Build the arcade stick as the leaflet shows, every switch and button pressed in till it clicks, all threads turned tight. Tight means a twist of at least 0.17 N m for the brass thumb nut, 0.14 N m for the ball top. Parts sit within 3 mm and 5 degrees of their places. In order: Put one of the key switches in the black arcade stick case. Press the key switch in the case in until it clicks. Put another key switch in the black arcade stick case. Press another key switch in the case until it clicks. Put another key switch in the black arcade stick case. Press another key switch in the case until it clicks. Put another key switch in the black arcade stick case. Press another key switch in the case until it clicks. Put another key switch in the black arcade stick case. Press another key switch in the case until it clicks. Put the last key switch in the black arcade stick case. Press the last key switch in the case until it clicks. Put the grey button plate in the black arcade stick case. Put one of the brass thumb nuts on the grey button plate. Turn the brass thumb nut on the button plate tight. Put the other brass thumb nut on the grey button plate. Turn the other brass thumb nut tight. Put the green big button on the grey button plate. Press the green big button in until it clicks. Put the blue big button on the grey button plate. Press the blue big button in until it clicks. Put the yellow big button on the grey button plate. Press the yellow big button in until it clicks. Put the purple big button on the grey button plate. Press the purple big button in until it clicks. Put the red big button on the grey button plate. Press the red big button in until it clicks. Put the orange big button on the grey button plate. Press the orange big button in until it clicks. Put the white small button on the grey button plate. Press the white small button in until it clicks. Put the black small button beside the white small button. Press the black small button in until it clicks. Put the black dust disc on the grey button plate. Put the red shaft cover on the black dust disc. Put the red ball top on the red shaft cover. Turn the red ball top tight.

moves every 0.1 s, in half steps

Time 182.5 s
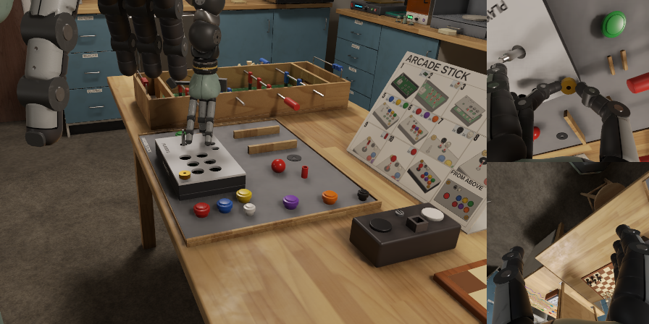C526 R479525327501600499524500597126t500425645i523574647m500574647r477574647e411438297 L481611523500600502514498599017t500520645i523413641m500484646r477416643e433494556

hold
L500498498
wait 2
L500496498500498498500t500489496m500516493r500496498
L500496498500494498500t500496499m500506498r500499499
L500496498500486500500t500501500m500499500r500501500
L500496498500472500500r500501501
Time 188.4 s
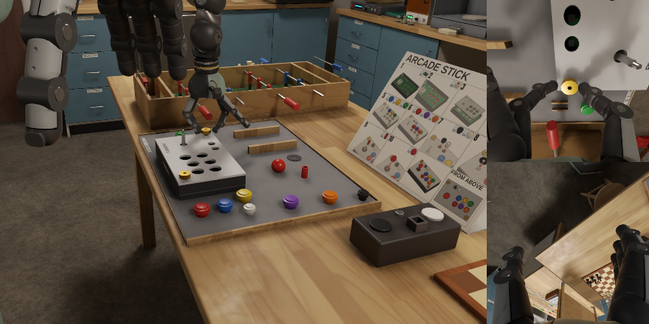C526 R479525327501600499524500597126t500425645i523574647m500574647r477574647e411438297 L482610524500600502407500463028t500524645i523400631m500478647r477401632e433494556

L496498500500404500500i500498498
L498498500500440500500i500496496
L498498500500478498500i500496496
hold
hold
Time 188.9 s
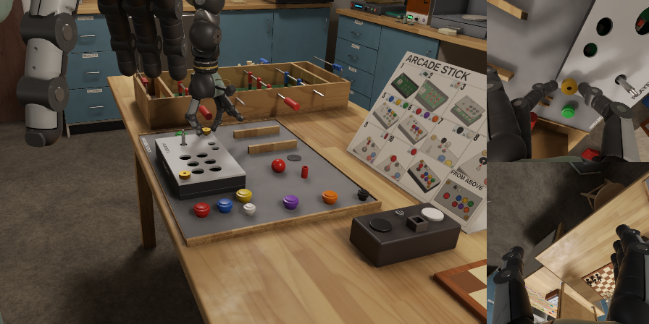C526 R479525327501600499524500597126t500425645i523574647m500574647r477574647e411438297 L482610524501600502427502432028t500524645i523402633m500478647r477398630e433493556

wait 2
Li500496496
hold
L496500500i500494494
hold
L498498500
Li500496496
L498498498500502500500t500497500m500504500
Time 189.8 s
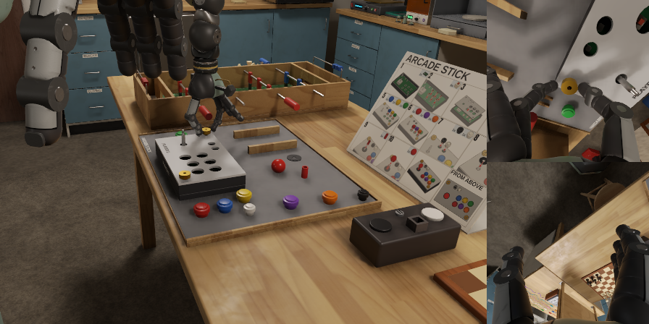C526 R479525327501600499524500597126t500425645i523574647m500574647r477574647e411438297 L481611524501600502426502433028t500524645i523401632m500478647r477398630e433493556

L498498498500506500500t500496500m500505500
L498498498500518500500t500496500m500505500
L498498500500538500500t500501500m500505500
L498498500500564500500t500501500i500496496m500505500
L498498500500594500500t500496499m500505498
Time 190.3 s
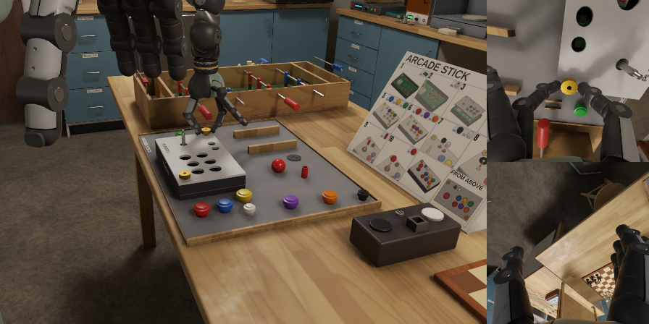C526 R479525327501600499524500597126t500425645i523574647m500574647r477574647e411438297 L481611524500600501406501465022t500523645i523402633m500483647r477398630e433494556

L498498498500610500500t500489497i500499499m500513495r500504503
L498498496502616500500t500484494i500502501m500520490r500506505
L498496496502616500500t500485494i500504503m500521490r500506505
L496496498500618500500t500485494i500505504m500521490r500506505
L496496498500620500500i500503502r500506505
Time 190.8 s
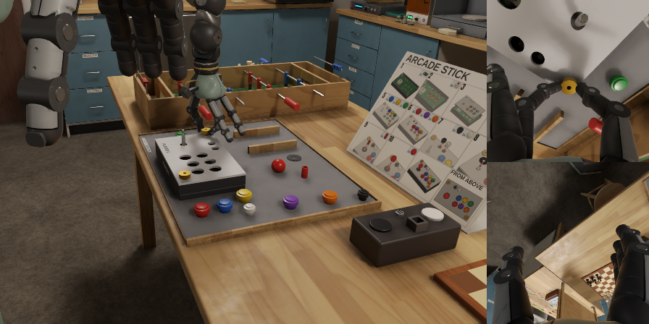C526 R479525327501600499524500597126t500425645i523574647m500574647r477574647e411438297 L481611523500600502426498567017t500520644i523409639m500485646r477405636e433494556

L496496498500618500500t500485495i500502501r500507505
L496496498500616500500r500507504
L496496500500618500500i500503502r500504503
L496496500500594500500i500505503r500505503
L496496500500544500500r500505503
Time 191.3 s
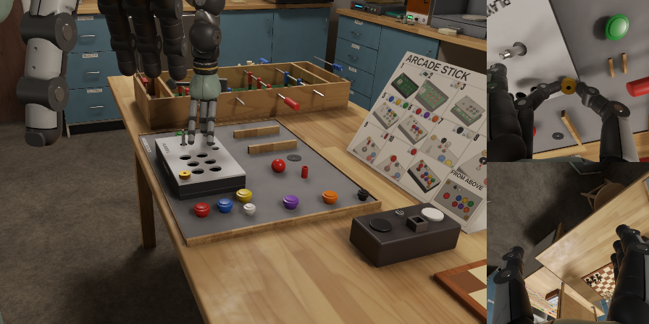C526 R479525327501600499524500597126t500425645i523574647m500574647r477574647e411438297 L481611523500600502509498600017t500519644i523413641m500484646r477412640e433494556

Li500503501r500502501
Li500502501r500502501
Li500503501r500502501
Lt500493498i500501501m500511496r500501501
L498496500500496498500t500501500i500499500m500501500r500499500
L498496500500490498500m500499500
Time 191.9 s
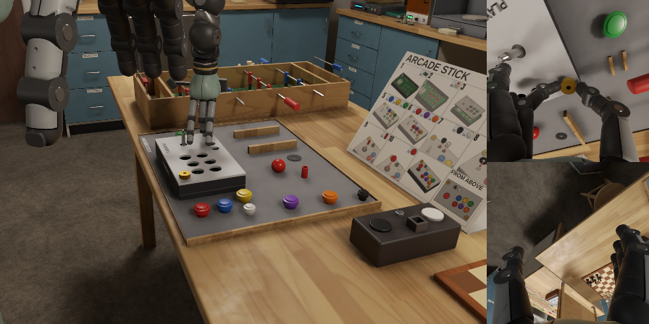C526 R479525327501600499524500597126t500425645i523574647m500574647r477574647e411438297 L481611523500600502513498599019t500520645i523416643m500483647r477415643e433494556

L498498500502480500500t500501500
L498498498500458500500t500501500r500499499
L500498498500426500500m500500499r500498499
L500498500500404500500t500504500m500498500
L498498500500398500500m500498499
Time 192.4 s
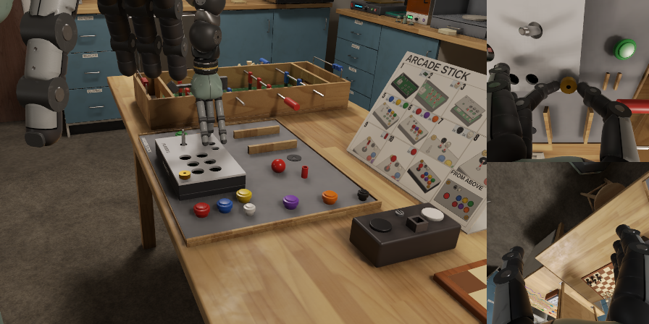C526 R479525327501600499524500597126t500425645i523574647m500574647r477574647e411438297 L481610523500600503461498592023t500522645i523415643m500481646r477415643e433494556

L498498500500396500500r500497498
L498498500500396500500t500501500i500493495m500497500r500496497
L498498498500396500500t500499500i500488491r500489492
L498498498500398500500t500499500i500487491r500490493
L498498500500396500500i500488491r500490493
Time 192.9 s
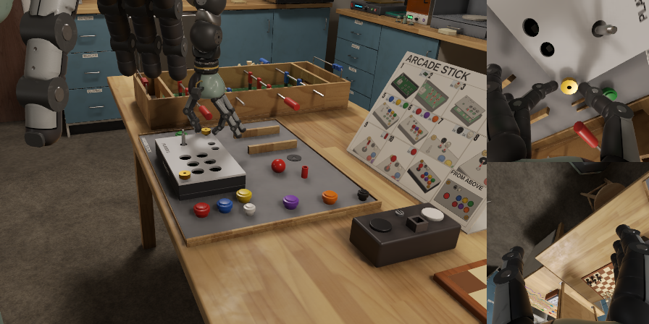C526 R479525327501600499524500597126t500425645i523574647m500574647r477574647e411438297 L482610524500600502402499520028t500524645i523406636m500478646r477409639e433494556

L498498500500396500500r500488490
L498498500500398498500i500496497r500492493
L496498500500398498500i500498498r500493494
L496498500500420500500r500496496
L498498500500460500500
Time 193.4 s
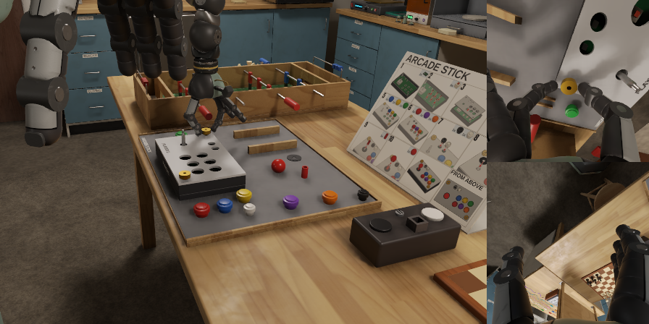C526 R479525327501600499524500597126t500425645i523574647m500574647r477574647e411438297 L481611524500600502424501435028t500524645i523398630m500478646r477399631e433494556

L498498500500490500500r500498498
hold
hold
L498496498500506498500t500497500m500503500
L498496498500512498500t500495500m500504500
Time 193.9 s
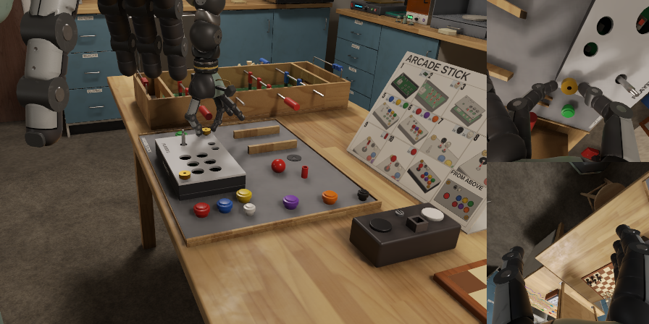C526 R479525327501600499524500597126t500425645i523574647m500574647r477574647e411438297 L482610524500600502426501433028t500524645i523398629m500478646r477397629e433494556

L498498498500528500500t500495500m500504500
L498498498500550500500t500499500m500504500
L500498500500580500500t500501500m500504500
L500498500500604500500m500504500
L498498498500616500500t500495499m500504499
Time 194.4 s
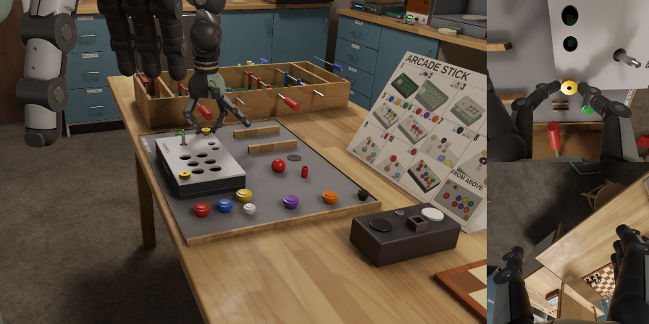C526 R479525327501600499524500597126t500425645i523574647m500574647r477574647e411438297 L482610524500600501401500485022t500523645i523398629m500483647r477397629e433494556

L496498498502618500500t500488496i500504504m500511495r500505504
L496500498500616500500t500483494i500506505m500519492r500506505
L498498498500616500500t500484494i500506505m500520491r500506505
L498498498500618498500i500506505m500520491r500506505
L498498498500616498500i500506505r500506505
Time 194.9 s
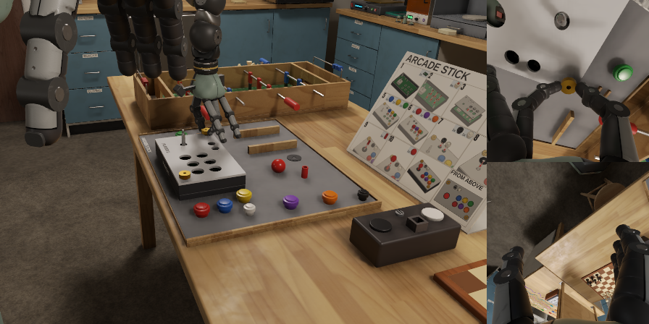C526 R479525327501600499524500597126t500425645i523574647m500574647r477574647e411438297 L481611523500600502443498582017t500520645i523404635m500484646r477404634e433494556

L498498498500616500500i500507505r500507505
L496498498502608500500r500507504
L498498500502570500500r500506504
L498498500500524500500i500504502r500507504
Lt500488496i500505503m500517493r500507504
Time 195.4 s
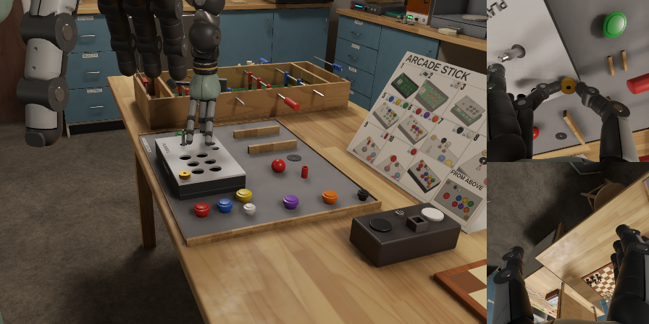C526 R479525327501600499524500597126t500425645i523574647m500574647r477574647e411438297 L481611523500600503514497599017t500519645i523412640m500484646r477413641e433494556

Lt500492497i500505503m500511496r500505503
Lt500495499m500506498r500502501
L498498498500498500500t500498499i500499499m500502499r500498499
L498498498500494500500t500501500i500497498m500501500r500497498
L498498498500486500500m500501500
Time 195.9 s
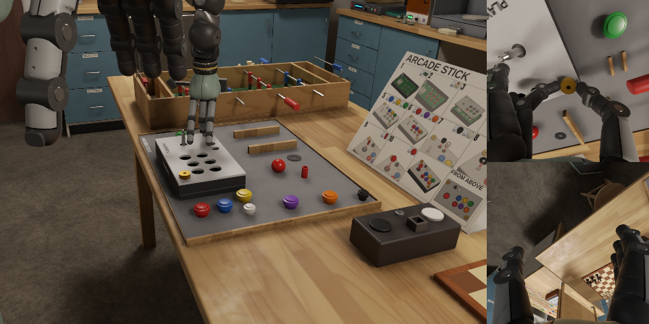C526 R479525327501600499524500597126t500425645i523574647m500574647r477574647e411438297 L481611523500600502512498599020t500520645i523415642m500483646r477416643e433494556

L498498498500472500500m500500499
L498498500500442500500t500501500m500499500
L498498500500412500500t500503500m500497500
L498498500500400500500
L498498498500398500500
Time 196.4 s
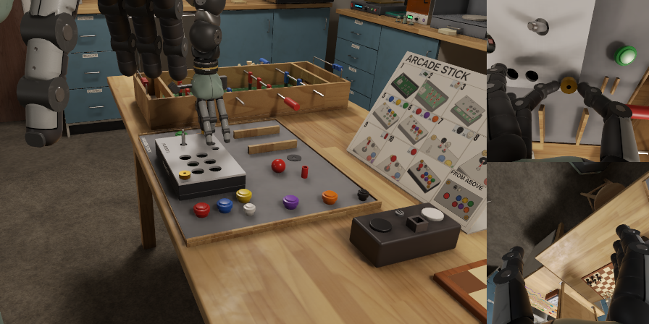C526 R479525327501600499524500597126t500425645i523574647m500574647r477574647e411438297 L481610523500600502452498588025t500523645i523413641m500480646r477415642e433494556

L498498500500398500500i500495497m500498500r500495497
L498498500500396500500i500490493r500489493
L498498500500398500500i500488491r500487491
L498498500500396500500i500490492m500499500r500489492
L498498500500396500500i500493495r500493494
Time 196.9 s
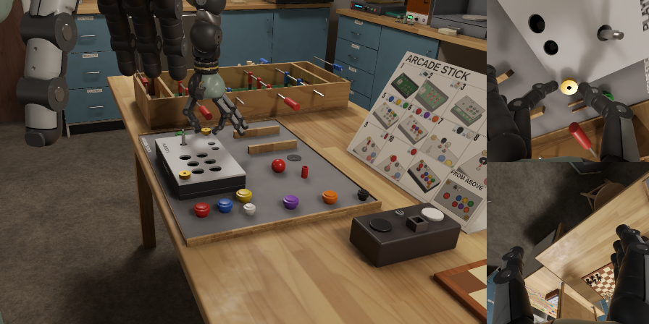C526 R479525327501600499524500597126t500425645i523574647m500574647r477574647e411438297 L482611524500600502401499510028t500524645i523402633m500478646r477403634e433494556

L498498500500398500500i500496497r500495496
L498498500500396498500i500498498
L498498500500404498500i500499499
L496498500500440500500
Li500497497
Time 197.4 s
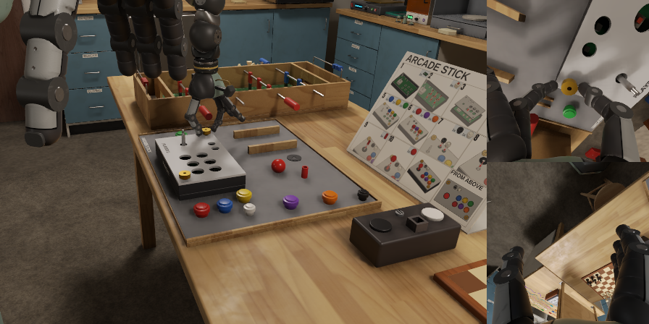C526 R479525327501600499524500597126t500425645i523574647m500574647r477574647e411438297 L482611524500600502426501433028t500524645i523400631m500478646r477398629e433494556

hold
hold
L498498498500504500500t500496500i500498498m500503500
L498498498500510500500t500495500m500505500
L498498500500528500500t500495500
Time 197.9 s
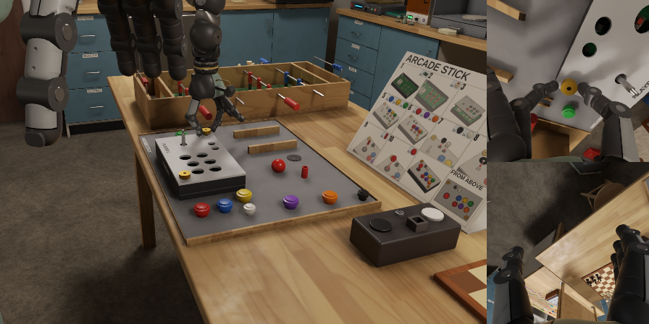C526 R479525327501600499524500597126t500425645i523574647m500574647r477574647e411438297 L482611524500600501424501435024t500522645i523400632m500480646r477398629e433494556

L498498500500550500500t500500499i500497497m500505500
L498498500500580500500t500501500m500505500
L498498498500604498500m500501500
L498498498500616498500t500493498i500498498m500507497r500501501
L496498498502620500500t500486496i500501500m500515494r500504503
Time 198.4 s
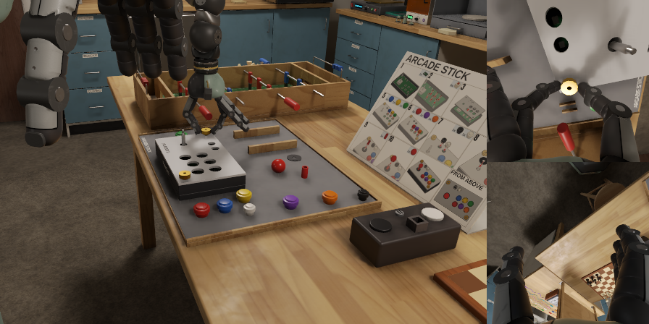C526 R479525327501600499524500597126t500425645i523574647m500574647r477574647e411438297 L482611524500600502400500507022t500523645i523401632m500483647r477398630e433494556

L496498498502618500500t500482494i500504503m500522490r500507506
L498498496500618500500i500505504r500506505
L498496498500618500500i500504503r500506505
L498496498500618500500i500503502r500506505
L496498498500618500500r500506504
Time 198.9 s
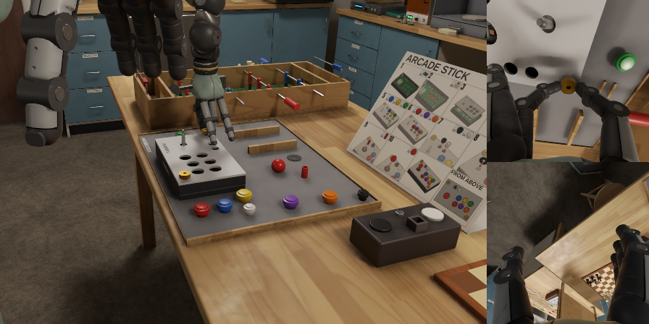C526 R479525327501600499524500597126t500425645i523574647m500574647r477574647e411438297 L481611523500600502461498592017t500519645i523410639m500484646r477406637e433495556

L496498498500612500500
L496496498500568500500i500499499r500504502
L498496498500524500500r500505503
Lr500506503
Li500497498r500506503
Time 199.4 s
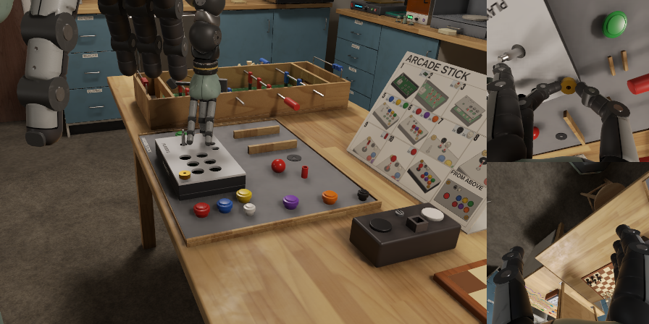C526 R479525327501600499524500597126t500425645i523574647m500574647r477574647e411438297 L481611523500600502513498599017t500519645i523415643m500484646r477414642e433494556

hold
Lm500522490r500505502
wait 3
Lt500493498i500498499m500511496
L498496498500496498500t500499500i500499500m500501500r500499500
L498496498500486498500t500501500m500499500
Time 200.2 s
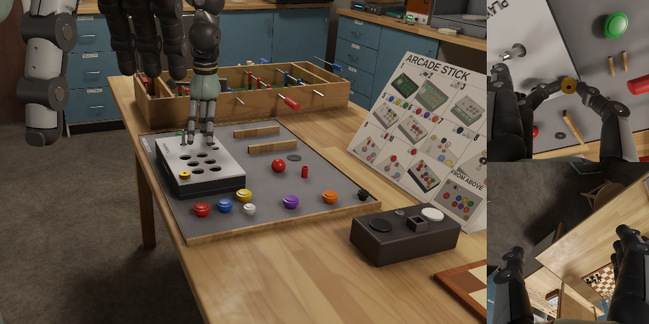C526 R479525327501600499524500597126t500425645i523574647m500574647r477574647e411438297 L481611523501600502511498599019t500521645i523414642m500483647r477420644e433494556

L498496500502470500500
L498496500500440500500t500500499m500499499
L500498498500414500500t500501499i500498499m500499499r500499499
L498498500500402500500t500503500i500497498m500496500r500498498
L498498500500398500500
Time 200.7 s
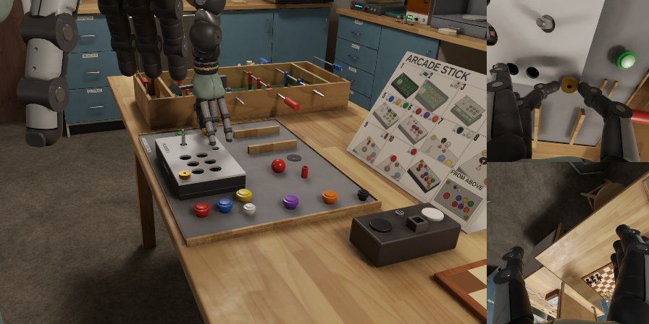C526 R479525327501600499524500597126t500425645i523574647m500574647r477574647e411438297 L482610523500600502445498583025t500524645i523414642m500480646r477419643e433495556

L498498500500396500500m500498500r500498499
L498498498500394500500t500500499i500492494m500499500r500491495
L498498500500396500500t500499500i500490493m500499500r500485491
L498498500500398500500t500499500i500490493
L496498500500396500500r500493496
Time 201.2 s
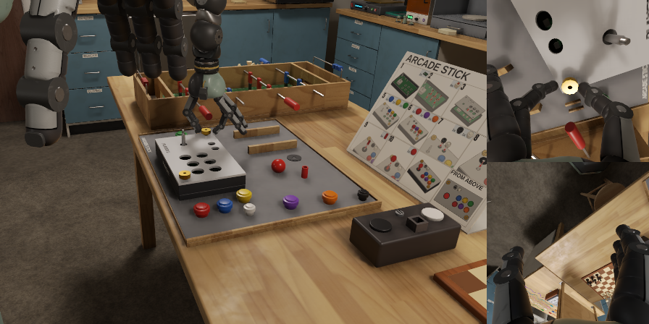C526 R479525327501600499524500597126t500425645i523574647m500574647r477574647e411438297 L482610523500600502400500501028t500524645i523403634m500478646r477405635e433495556

L496498500500396500500r500497498
L498498500500396498500
L498498500500402498500i500499499
L498498500498440500500i500497497r500497497
L498498500500478500500i500496496r500495496
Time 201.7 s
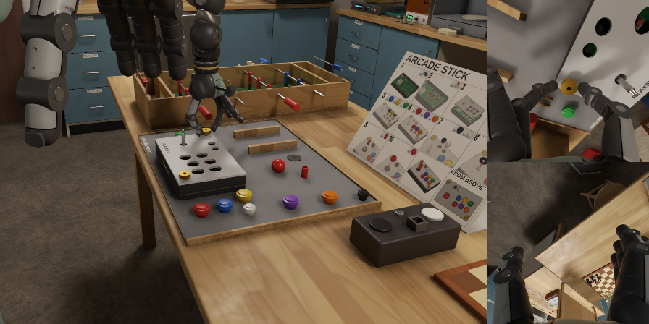C526 R479525327501600499524500597126t500425645i523574647m500574647r477574647e411438297 L482610524500600501427501432028t500524645i523403634m500478646r477402633e433494556

Li500496497
Li500495496
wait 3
L496498500
hold
hold
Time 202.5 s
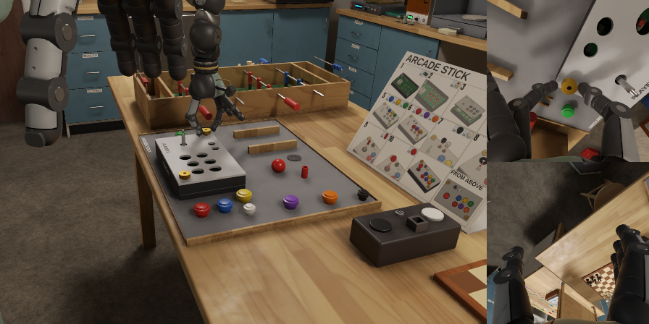C526 R479525327501600499524500597126t500425645i523574647m500574647r477574647e411438297 L482610524500600502427502432028t500524645i523398630m500478646r477398630e433494556

Li500499499
Lr500499499
L498498500500502500500t500496500m500503500
L498500498498506500500t500495500m500504500
L498500498498520500500t500495500
L498498500500538500500t500501500m500504501
L498498500502564498500m500504501
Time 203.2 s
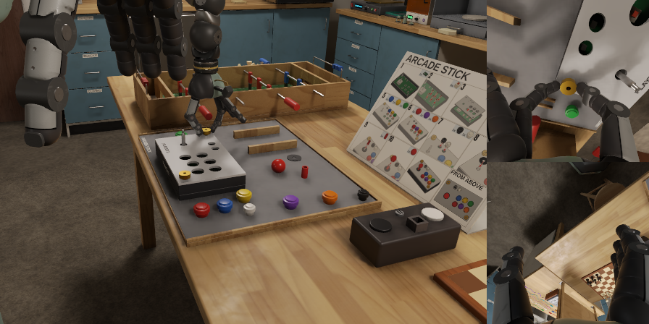C526 R478525327501600499524500597126t500425645i523574647m500574647r477574647e411438297 L481611524500600501417500444021t500521645i523399631m500482646r477398629e433494556

L498498500502594498500m500505500
L498498498500612500500m500506500
L498498498500618500500t500493498i500499499m500509497r500501501
L496498498500618500500t500487496i500502502m500516493r500505504
L496498496500616500500t500482494i500505504m500522489r500506505
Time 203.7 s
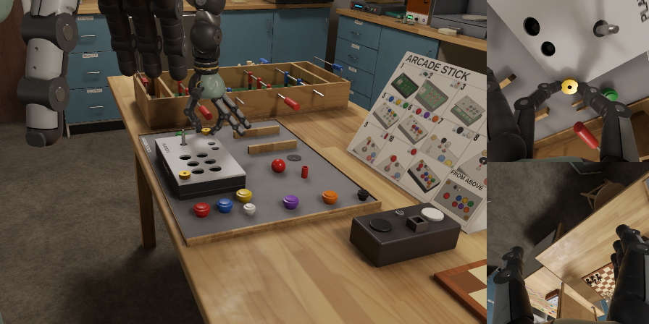C526 R479525327501600499524500597126t500425645i523574647m500574647r477574647e411438297 L482611524500600502408499539018t500521645i523400632m500485647r477399630e433494556

L496498496500618500500t500484494i500507506r500506505
L496498498500618500500t500484494i500507506m500523489r500506505
L496498498502618500500i500507505r500506505
L496496500502618498500r500507505
L496496500500592498500r500507504
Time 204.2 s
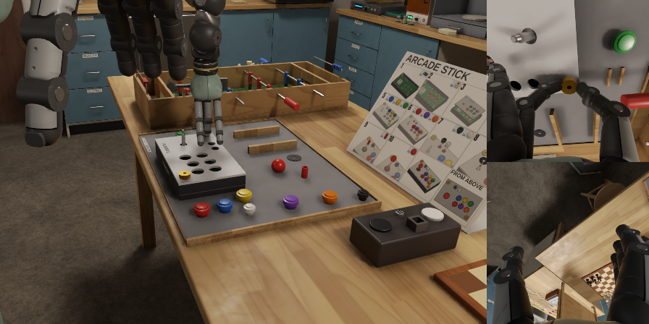C526 R479525327501600499524500597126t500425645i523574647m500574647r477574647e411438297 L481611523500600502495498600017t500520645i523412640m500485647r477408638e433495556

L496498500500542500500r500507504
Lr500507504
Lr500507504
hold
Lt500492497i500498499m500512495r500501500
